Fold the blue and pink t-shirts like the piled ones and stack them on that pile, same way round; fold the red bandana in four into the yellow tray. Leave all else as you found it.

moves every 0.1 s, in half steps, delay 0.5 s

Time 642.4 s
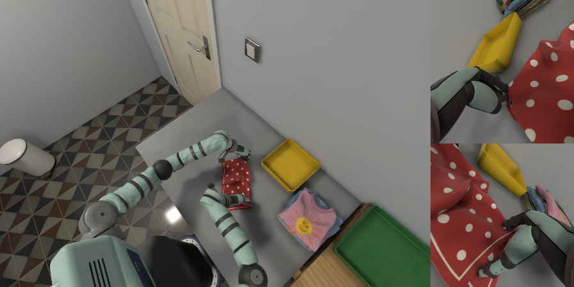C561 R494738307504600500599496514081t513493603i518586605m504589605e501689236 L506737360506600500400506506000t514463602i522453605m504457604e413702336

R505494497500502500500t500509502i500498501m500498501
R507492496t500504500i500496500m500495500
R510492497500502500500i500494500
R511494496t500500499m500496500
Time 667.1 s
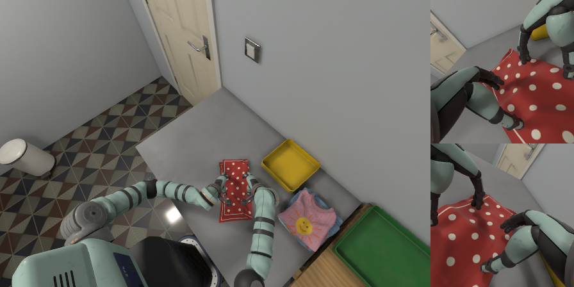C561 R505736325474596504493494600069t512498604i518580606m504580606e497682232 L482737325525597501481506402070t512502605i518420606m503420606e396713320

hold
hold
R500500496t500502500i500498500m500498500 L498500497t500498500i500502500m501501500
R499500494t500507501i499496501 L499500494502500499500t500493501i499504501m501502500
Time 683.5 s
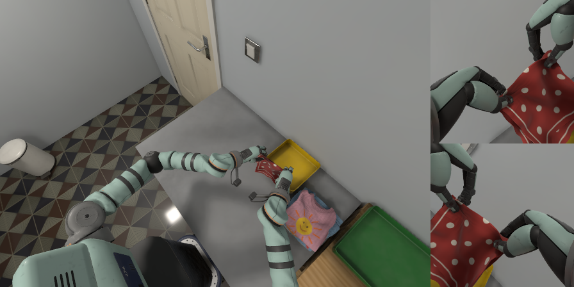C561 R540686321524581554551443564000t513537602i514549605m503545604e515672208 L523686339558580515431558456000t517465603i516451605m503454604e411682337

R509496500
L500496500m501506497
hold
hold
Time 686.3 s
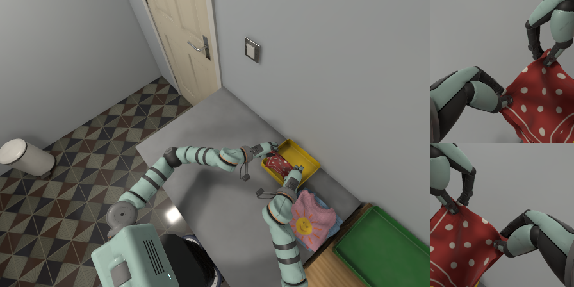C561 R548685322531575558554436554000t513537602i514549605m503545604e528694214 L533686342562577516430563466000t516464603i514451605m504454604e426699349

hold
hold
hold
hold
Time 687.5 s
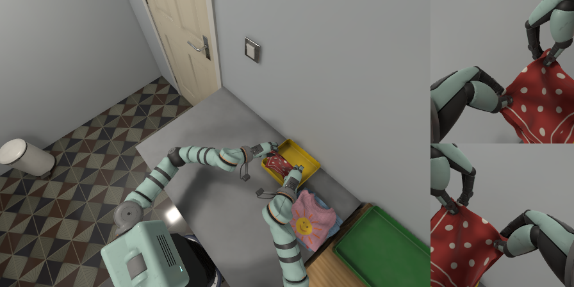C561 R548685322531575558554435554000t513537602i514549605m503545604e531697216 L533686342562577516430563466000t516464603i514451605m504454604e428702351

hold
hold
hold
hold
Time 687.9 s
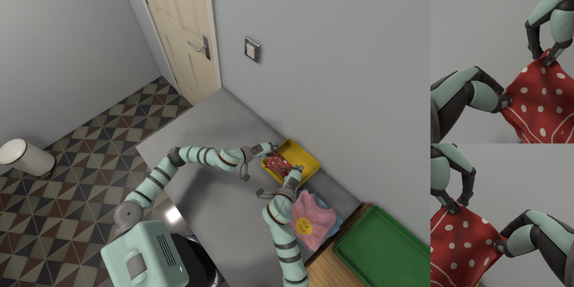C561 R548686322531575558554435554000t513537602i514549605m503545604e531697216 L533686342562577516430563466000t516464603i514451605m504454604e428702351

hold
hold
hold
hold
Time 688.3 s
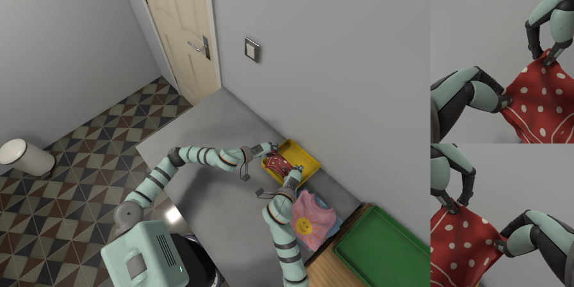C561 R548686322531575558554436554000t513537602i514549605m503545604e531697216 L533686342562577516430563466000t516464603i514451605m504454604e428702351

hold
hold
hold
hold
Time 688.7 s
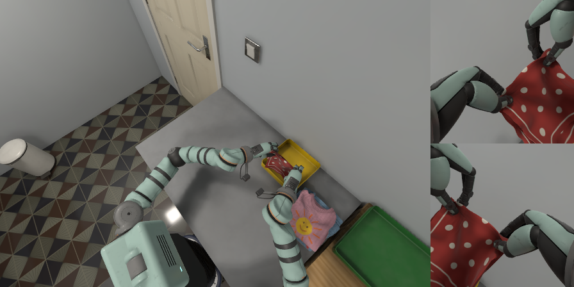C561 R548686322531575558554436554000t513537602i514549605m503545604e531697216 L533686342562577516430563466000t516464603i514451605m504454604e428702351

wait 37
R503496501 L503496501
R507498505 L508496507
R512498509 L510498510
R513500511498500501500 L512498509
R512500509 L513500511
R512500509 L513500511
R513502511 L513502511501500502500
R515504510 L513504511
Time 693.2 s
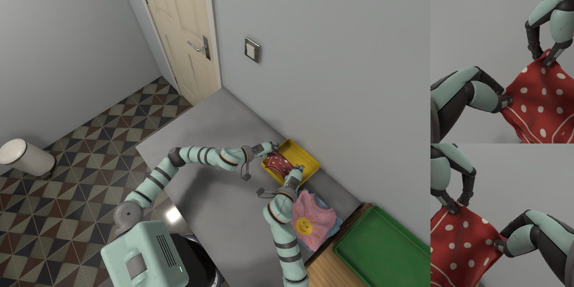C561 R549686323531575558554436554000t513537602i514549605m503545604e530697217 L534686343562577515430563466000t516464603i514451605m504454604e429702350

R514506508 L512506509
R511508508 L509506509
R508510507 L508508507
R506512506 L506512506
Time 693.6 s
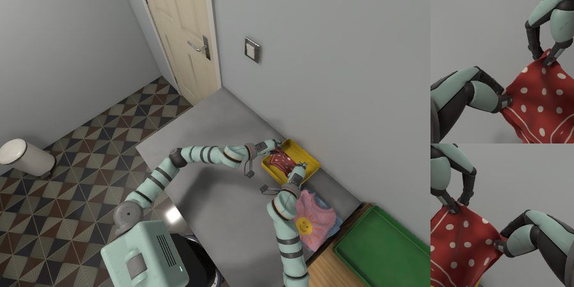C561 R552687326531576558554436555000t513537602i514549605m503545604e530697218 L537687345562577516430563466000t516464603i514451605m504454604e430702349

R507516505 L506516506
R506520503 L505520504
R504524503 L505522504
R504526503 L504524503
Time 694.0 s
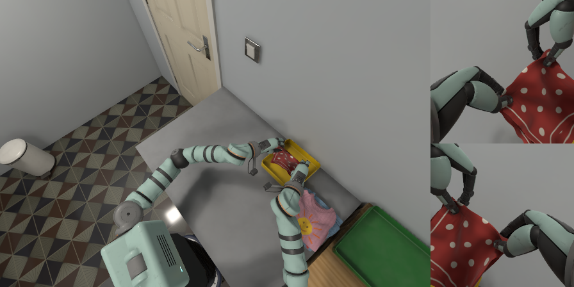C561 R556689328531576558554436555000t513537602i514549605m503545604e529698221 L541689348561578516430562466000t516464603i514451605m504454604e432702348

R504524503 L501526502
R500524500498500501500 L501524502
R499522498 L498522501
R499520498498500501500 L497522499498500501500
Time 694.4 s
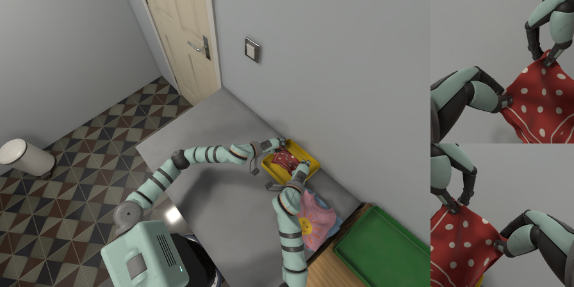C561 R558694330531576558554436555000t513537602i514549605m503545604e529701221 L543694349561578516430562466000t516464603i514451605m504454604e432704348

R499520498 L497518499497500502500
R498518497499500503500 L497516499497500504500
R498516497497500504500 L496518497
R496516497 L496516497499500503500
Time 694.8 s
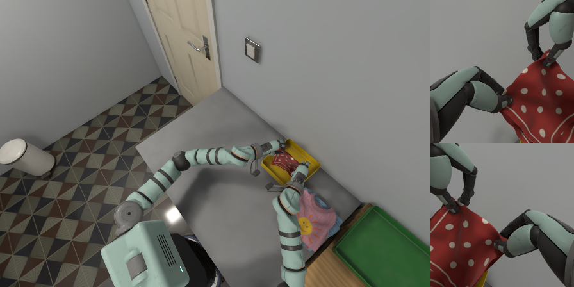C561 R559699331530576557554437555000t513537602i514549605m503545604e528703221 L544699350561578516430562466000t516464603i514451605m504454604e432707347

R496514497498500501500e501502502 L496514497
R495512496499500503500 L496512497498498501500
R497510495 L496510497497498502500
R498508497498500501500 L496506497
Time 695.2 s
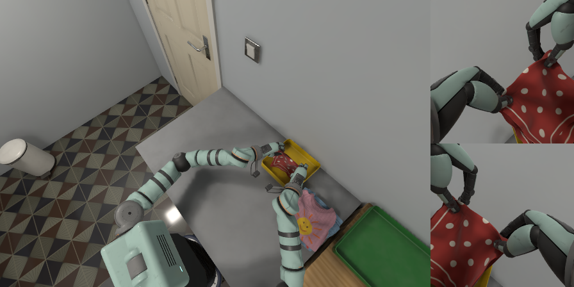C561 R559705331529577556555438556000t513537602i514549605m503545604e528706221 L544705350560579514428560465000t516464603i514451605m504454604e431710347

L496504497
Le501494502
hold
hold
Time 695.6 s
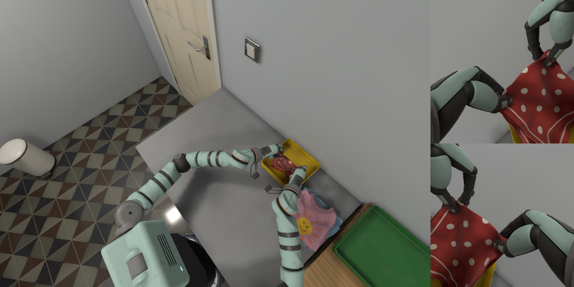C561 R558709330528578555556440557000t513537602i514549605m503545604e528707220 L543709350559580514428559464000t516464603i514451605m504454604e431712347

hold
hold
L495494498
hold
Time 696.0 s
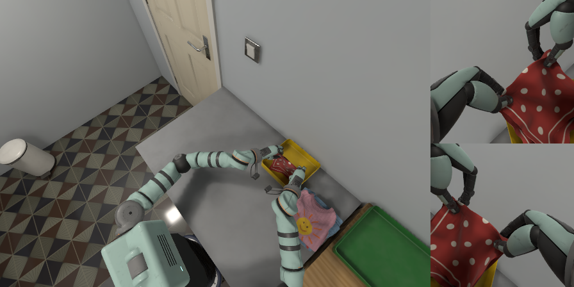C561 R558710330527579555557441557000t513537602i514549605m503545604e528707220 L543710350558580513428558463000t516464603i514451605m504454604e431712347

hold
hold
hold
hold
hold
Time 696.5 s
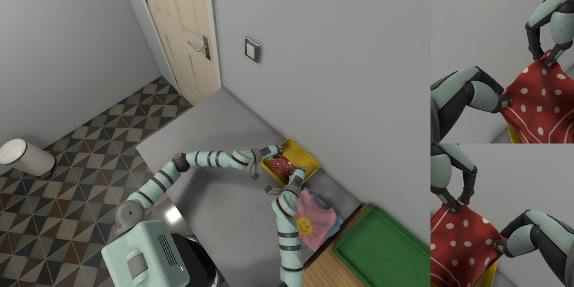C561 R558710330527579555557441557000t513537602i514549605m503545604e528707220 L543710350558580513428558463000t516464603i514451605m504454604e430711348

R494502494 L494502497
R492508493498502501500 L490508494501500502500
R492510493 L491510496499500503500
R493510495499500503500 L492510498
R495508496 L495508498498500501500
R499506498498500501500 L497506499499500503500
R503506501497500502500 L501504502497500504500
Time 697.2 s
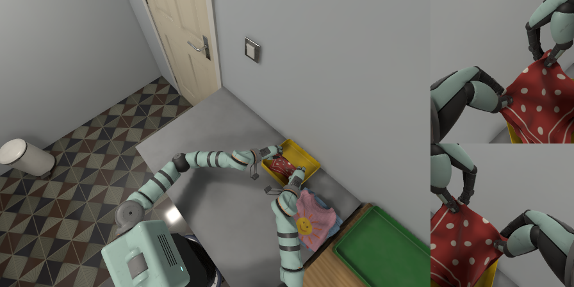C561 R558711330527579555557441557000t513537602i514549605m503545604e528708220 L542711349558580513428558463000t516464603i514451605m504454604e430712348

R507504505497500504500 L506504506497500504500
R512502509497500504500 L512502509497500504500
R516502512497500504500 L517502514497500504500
R518502513496500505500 L517502514497500504500
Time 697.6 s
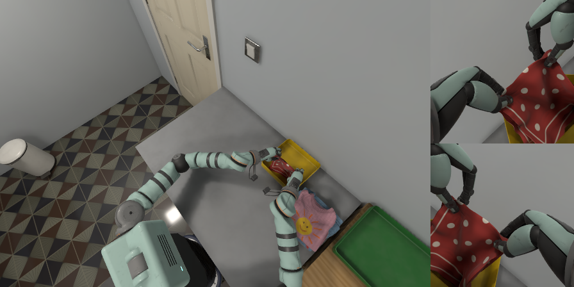C561 R557714329526580554558442558000t513537602i514549605m503545604e528710220 L541714349556582512426557463000t516464603i514451605m504454604e429714348

R518502513496500505500 L517502514496500505500
R517502514497500504500 L515504515496500505500
R516506512496500505500 L514504513496500505500
R515506510496500505500 L516504512496500505500
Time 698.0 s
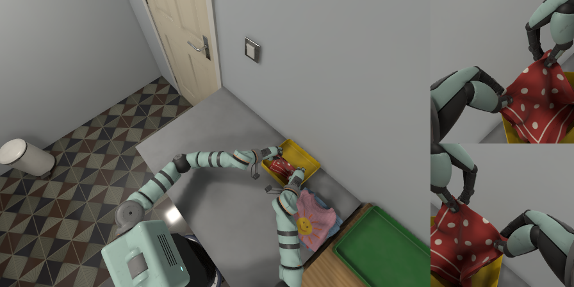C561 R559716331524582552559445559000t513537602i514549605m503545604e528709221 L544715351554583511425554462000t516464603i514451605m504454604e431712347

R515506510497500506500 L514506513497500506500
R515506510497500506500 L513508511497500506500
R515506510496500505500 L513508511496500505500
R512508509496500505500 L513508511496500505500
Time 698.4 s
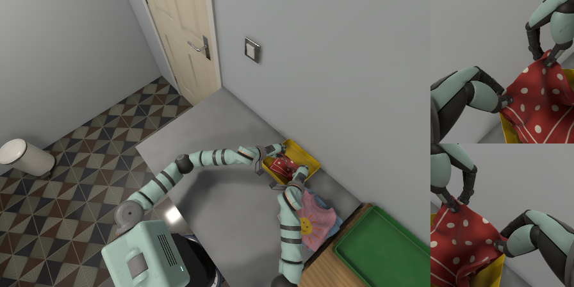C561 R564718335521585549561450561000t513537602i514549605m503545604e526706227 L548717354551586508423550460000t517464603i514451605m504454604e435709344

R512508509496502505500 L512510509497498506500
R512510509496502505500 L510508510496498505500
R511510508496500505500 L509508509496500505500
R510510506496500505500 L508510507497500504500
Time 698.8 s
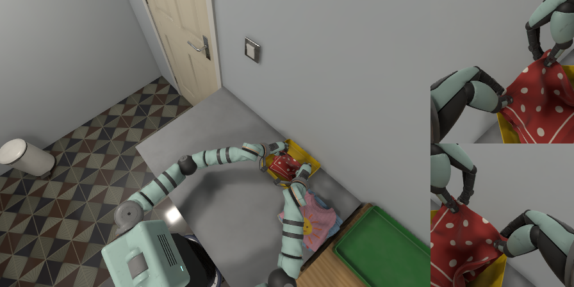C561 R567720338517587547563454562000t513537602i514549605m503545604e524704232 L552720357547588505421545459000t517464603i514451605m504454604e440706341

R509508504496500505500 L508510507497500504500
R507508505497500504500 L507508508496500505500
R505508504497500504500 L505508504497500504500
R502504499 L504506503497500504500
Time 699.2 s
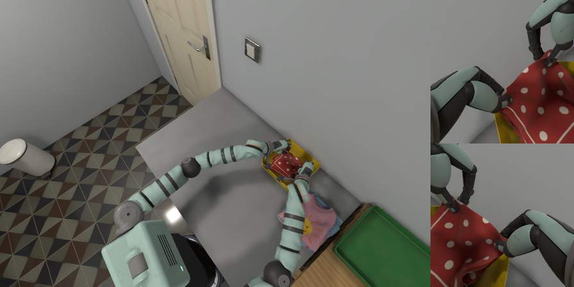C561 R570723340513589544565459564000t513537602i514549605m503545604e520701238 L555723360543590502419540457000t517464603i514451605m504454604e445703337

R495502496498502501500e455474543 L497504499499498503500e541454434
Re466480533 L490502494e522476461
L486500496e507496487
R492498490 Le502504499
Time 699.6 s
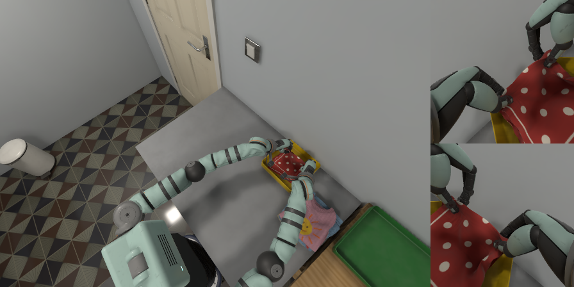C561 R573726342510590542566463565000t513537602i514549605m503545604e516699244 L558725362541591499418537456000t517464603i514451605m504454604e449701332

hold
hold
hold
Re491498509 L488494495e503500496
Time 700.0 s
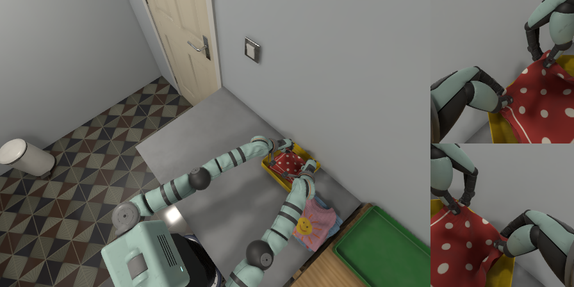C561 R574727343509591541567464565000t513537602i514549605m503545604e508694252 L559727362540592499417535456000t516464603i513451605m504454604e456693321

Re482492517 Le508494489
Re484494516 Le509496488
Re495500507 Le506502494
R493496492e503506501 L493496495e502506503
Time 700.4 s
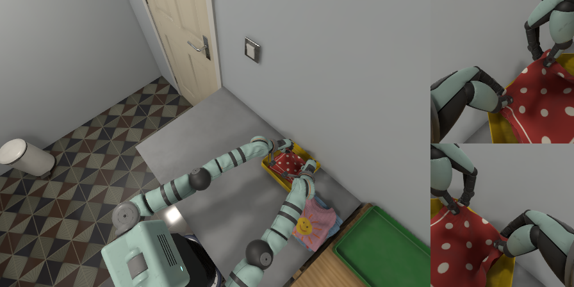C561 R574727343509591541567464565000t513537602i514549605m503545604e507694252 L559727362540592499417535456000t516464603i513451605m504454604e456692320

Re504508500 Le499508507
hold
R493494492
hold
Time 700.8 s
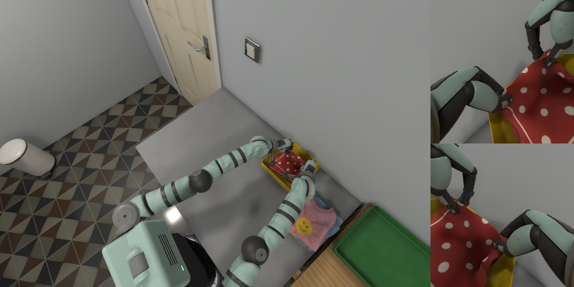C561 R574727343509591541567464565000t513537602i514549605m503545604e504692255 L559727362539592499417535456000t517464603i514451605m504454604e457691317

hold
hold
R493502492e506510499 L491502496498500501500e499512507
R493504492e508512498 L491502496e500514509
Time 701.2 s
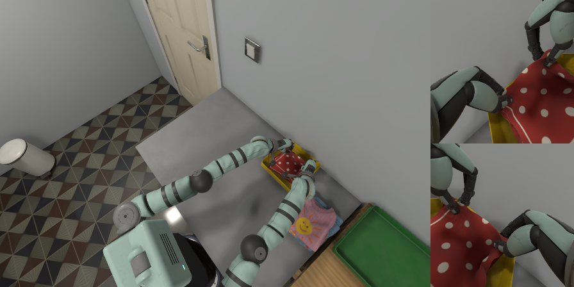C561 R574727343509591541567464565000t513537602i514549605m503545604e503691256 L559727362539592499417535456000t516464603i513451605m504454604e458690317

R494498494e508510498 Le499512507
Re507504496
R492494490 L490494494
hold
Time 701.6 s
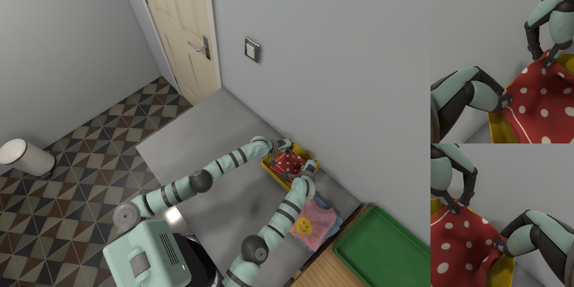C561 R574727343509591541567464565000t513537602i514549605m503545604e504692256 L559727362539592499417535456000t516464603i513451605m504454604e458690317

hold
hold
hold
hold
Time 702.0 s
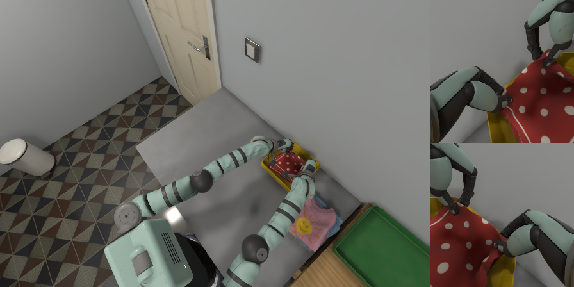C561 R574727343509591541567464565000t513537602i514549605m503545604e504691256 L559728362539592498417534456000t516464603i513451605m504454604e458691318

B503500500
R492496490 B509500500
B512500500
B508500500
hold
L486488492502500499500
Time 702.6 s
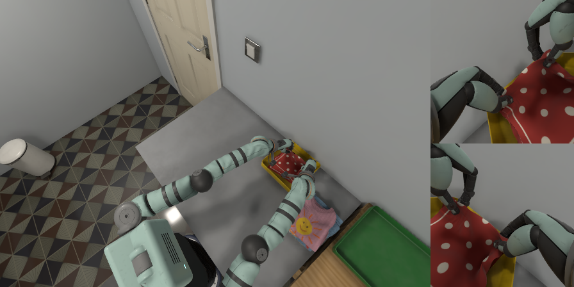C561 R574727343509591541567464565000t513537602i514549605m503545604e504691257 L559728363539592498417534455000t516464603i513451605m504454604e458691318

R489490483500500500500 L483486489
hold
hold
hold
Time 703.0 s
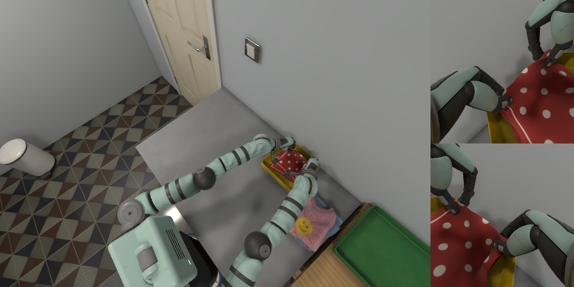C561 R578729346509591540567465565000t513537602i514549605m503545604e507691259 L563729365539592498417534455000t516464603i514451605m504454604e461692320

hold
hold
hold
hold
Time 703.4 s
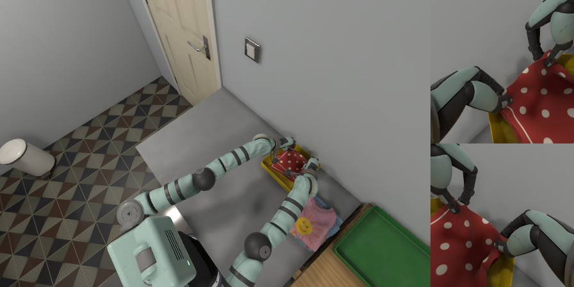C561 R577728345509591541567464565000t513537602i514549605m503545604e507692258 L562727364539592499417534456000t516464603i513451605m504454604e461691319

R493498492 L491498496
R493500492 L491500496
R492504490 L490504494
R492508490498500501500 L490508494498500501500
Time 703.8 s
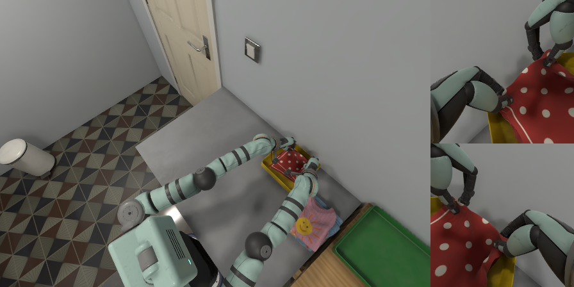C561 R577727345509591541567464565000t513537602i514549605m503545604e507692258 L562728365539592499417534456000t516464603i513451605m504454604e461691319

R492508490 L490508494
R495512491 L491512496
R492510490501500502500e529536475 L490510494498500501500e489530525
R491510489e529534475 L487510493e484534529
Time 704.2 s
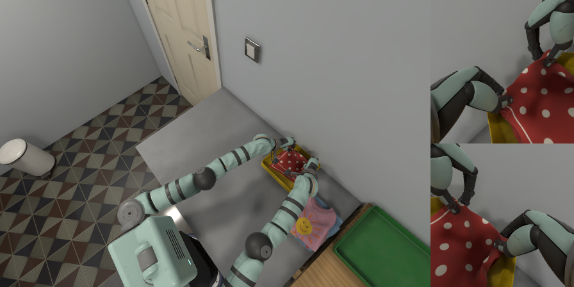C561 R577728345509591541567464565000t513537602i514549605m503545604e507692258 L562728365539592499417534456000t516464603i513451605m504454604e461691320

R490508490e516522484 L490506494e488524520
R490502490500500500500e506510494 Le495514507
Re502504499 L488498495
R491494491500500500500
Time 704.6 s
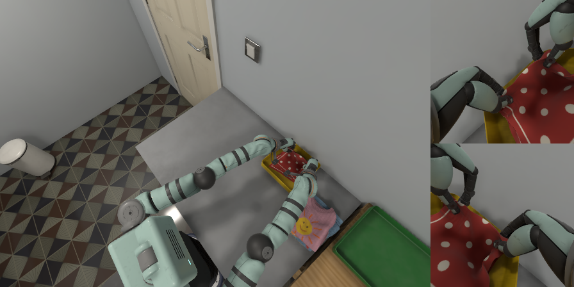C561 R577731345508591540567465565000t513537602i514549605m503545604e509695257 L562731365538592498417534455000t516464603i513451605m504454604e460694322

Le499506503
hold
hold
hold
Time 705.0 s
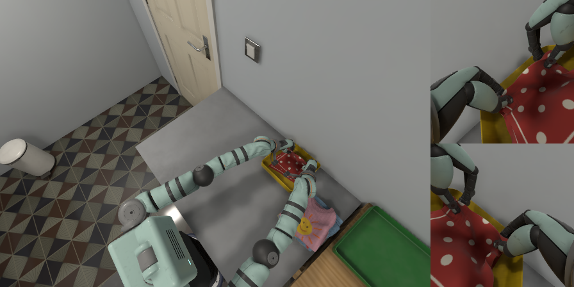C561 R577733345508592540568466565000t513537602i514549605m503545604e514700253 L562733365538593498417533455000t516464603i513451605m504454604e458699326

hold
R496496493504500495500 L491494496503500496500
R499496494507500492500 L495496498507500492500
R498498497507500492500 L495500498509500491500
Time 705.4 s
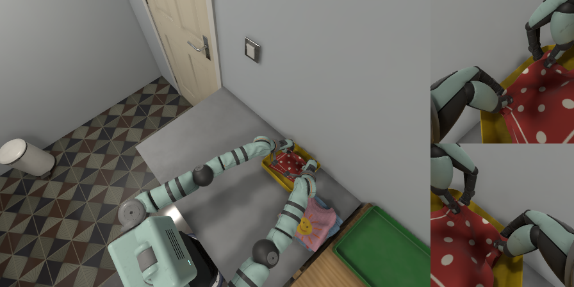C561 R577733345507592539568466565000t513537602i514549605m503545604e513700253 L562733365538593497417533455000t516464603i513451605m504454604e458699326

R497500495507500492500 L494500497507500492500
R494496494507500492500t502514494i503485494m501497498 L492498498505500493500t499484493i503515494m500503499
R493494492506500494500t500502500i503493498m501501500 L493494495505500493500t497497499i503507498m500499501
Rt499487502i503506500m501510501 Lt496512501i503494500m500491501
